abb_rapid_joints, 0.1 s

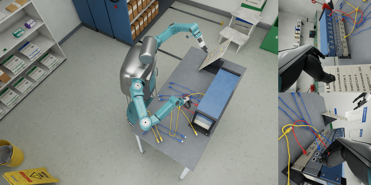R joints 76 63 -67 124 62 -54 -19, 513 -205 1010, 54 -17 -83, 30 95 0, 0, tips 15 37 125, 16 57 126, 6 44 73. L joints 92 66 -51 107 84 -76 -33, 539 326 1181, 50 27 -82, -48 88 0, 46, tips 15 -5 124, 15 -88 126, 6 -44 74. Torso joints 294. Base. Camera 455 -1017 2526, -22 47 -85, 95 30 -9
T_ROB_R: MoveAbsJ [75.8,62.9,-67.0,124.5,61.8,-54.1,-19.3], vmax, fine, tool0;
T_ROB_R: g_MoveTo 0.0;
T_ROB_R: Set_thumb [14.8,36.5,124.6];
T_ROB_R: Set_index [16.1,57.0,125.5];
T_ROB_R: Set_middle [6.2,43.6,73.3];
T_ROB_L: MoveAbsJ [91.6,65.9,-50.6,107.2,84.0,-76.0,-32.8], vmax, fine, tool0;
T_ROB_L: g_MoveTo 46.0;
T_ROB_L: Set_thumb [15.4,-5.0,124.5];
T_ROB_L: Set_index [14.9,-88.4,125.7];
T_ROB_L: Set_middle [6.4,-43.5,74.2];
Set_torso [294.5];
Set_base [0.0,0.0,0.0];

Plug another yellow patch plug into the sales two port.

T_ROB_R: MoveAbsJ [70.0,61.3,-70.3,121.1,54.3,-47.8,-19.0], vmax, fine, tool0;
T_ROB_R: g_MoveTo 0.3;
T_ROB_R: Set_thumb [15.1,36.5,124.6];
T_ROB_R: Set_index [16.0,57.5,125.6];
T_ROB_R: Set_middle [6.2,43.6,74.4];
T_ROB_L: g_MoveTo 45.6;
T_ROB_L: Set_index [15.3,-87.8,125.8];
T_ROB_L: Set_middle [6.4,-43.5,74.3];
